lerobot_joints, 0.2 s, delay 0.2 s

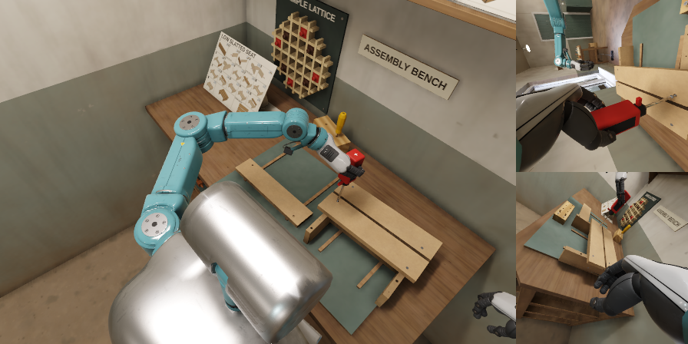R joints 79 76 -62 91 113 -75 -47, 471 -395 203, 0 0 -100, 51 86 1, 17, tips 15 31 124, 24 63 125, 6 63 125. L joints 102 42 -84 97 103 -40 -75, 585 67 299, 75 -24 -62, 33 94 3, 36, tips 14 -21 124, 23 -72 126, 6 -71 125. Torso joints 315. Base. Camera -25 -134 959, 47 44 -77, 69 -73 0
{"right_j1.pos": 79.1, "right_j2.pos": 76.4, "right_j3.pos": -62.1, "right_j4.pos": 91.0, "right_j5.pos": 113.0, "right_j6.pos": -74.6, "right_j7.pos": -47.5, "right_grip.pos": 18, "right_thumb_x.pos": 15.0, "right_thumb_y.pos": 30.8, "right_thumb_z.pos": 124.1, "right_index_x.pos": 23.9, "right_index_y.pos": 63.1, "right_index_z.pos": 125.3, "right_middle_x.pos": 6.3, "right_middle_y.pos": 62.9, "right_middle_z.pos": 125.1, "left_j1.pos": 101.9, "left_j2.pos": 41.8, "left_j3.pos": -83.8, "left_j4.pos": 97.3, "left_j5.pos": 103.1, "left_j6.pos": -40.2, "left_j7.pos": -75.5, "left_grip.pos": 37, "left_thumb_x.pos": 13.7, "left_thumb_y.pos": -21.2, "left_thumb_z.pos": 123.6, "left_index_x.pos": 22.9, "left_index_y.pos": -72.5, "left_index_z.pos": 125.6, "left_middle_x.pos": 5.8, "left_middle_y.pos": -71.2, "left_middle_z.pos": 125.1, "t1.pos": 315.0, "forward.pos": 0.0, "left.pos": 0.0, "turn_left.pos": 0.0}

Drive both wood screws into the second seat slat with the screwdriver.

{"right_j1.pos": 79.2, "right_j2.pos": 76.2, "right_j3.pos": -62.1, "right_j4.pos": 90.7, "right_j5.pos": 112.9, "right_j6.pos": -74.7, "right_j7.pos": -47.4, "right_grip.pos": 18, "right_thumb_x.pos": 15.0, "right_thumb_y.pos": 31.1, "right_thumb_z.pos": 124.1, "right_index_x.pos": 24.4, "right_index_y.pos": 62.9, "right_index_z.pos": 125.3, "right_middle_x.pos": 6.3, "right_middle_y.pos": 62.8, "right_middle_z.pos": 125.1, "left_j1.pos": 101.0, "left_j2.pos": 41.6, "left_j3.pos": -84.1, "left_j4.pos": 96.8, "left_j5.pos": 103.4, "left_j6.pos": -40.5, "left_j7.pos": -76.6, "left_grip.pos": 21, "left_thumb_x.pos": 19.6, "left_thumb_y.pos": -57.0, "left_thumb_z.pos": 111.1, "left_index_x.pos": 21.4, "left_index_y.pos": -51.9, "left_index_z.pos": 119.9, "left_middle_x.pos": 5.6, "left_middle_y.pos": -52.9, "left_middle_z.pos": 117.9, "t1.pos": 314.6, "forward.pos": -0.1, "left.pos": 0.0, "turn_left.pos": 0.0}
